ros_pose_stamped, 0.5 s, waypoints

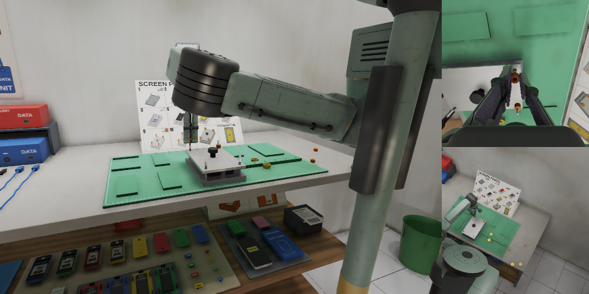R 616 298 97, -1 0 -100, 100 -5 -1, 13. Base. Camera -124 464 284, 90 -33 -28, -34 -94 1
pose: {position: {x: 0.6157, y: 0.2979, z: 0.0975}, orientation: {x: -0.726, y: -0.688, z: 0.003, w: 0.003}}
gripper: {position: 0.0135}
base: {forward: 0.0000, left: 0.0000, turn_left: 0.000}

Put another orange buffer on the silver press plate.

pose: {position: {x: 0.6154, y: 0.2981, z: 0.0709}, orientation: {x: -0.726, y: -0.688, z: 0.002, w: 0.003}}
gripper: {position: 0.0079}
base: {forward: 0.0000, left: 0.0002, turn_left: 0.000}
